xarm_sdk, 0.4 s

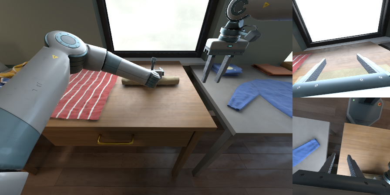R 578 -297 932, 0 0 -100, 0 100 0, 50. L 855 -27 847, 96 -1 -26, -1 -100 0, 128. Base. Head 0 40. Camera 140 -2 1195, 76 0 -65, 0 -100 0
right.set_servo_cartesian([578.1, -297.5, 931.9, -179.9, 0.0, 179.8])
right.set_gripper_position(333)
left.set_servo_cartesian([854.8, -26.8, 847.0, -179.5, -74.7, -0.9])
left.set_gripper_position(850)
base.move(0.0, 0.0, 0.0)
head.move(0.1, 40.1)

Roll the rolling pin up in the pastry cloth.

right.set_servo_cartesian([578.6, -297.4, 931.5, -179.9, 0.0, 179.8])
left.set_servo_cartesian([861.5, -26.5, 844.7, -179.5, -74.9, -0.9])
base.move(0.0, 0.1, 0.0)
